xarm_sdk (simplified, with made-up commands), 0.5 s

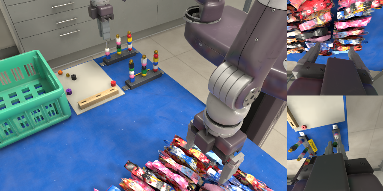R 324 -432 138, 0 0 -100, 0 -100 0, 17. L 372 179 107, 0 0 -100, 0 -100 0, 94. Base. Camera 650 329 566, -41 -61 -68, -83 56 0
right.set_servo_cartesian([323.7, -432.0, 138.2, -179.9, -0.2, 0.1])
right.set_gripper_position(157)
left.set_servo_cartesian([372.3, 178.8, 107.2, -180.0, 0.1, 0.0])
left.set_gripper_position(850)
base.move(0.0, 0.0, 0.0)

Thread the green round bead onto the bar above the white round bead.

right.set_servo_cartesian([319.8, -437.5, 135.1, -180.0, 0.0, 0.1])
right.set_gripper_position(0)
left.set_servo_cartesian([372.7, 178.6, 107.1, -179.9, 0.0, 0.0])
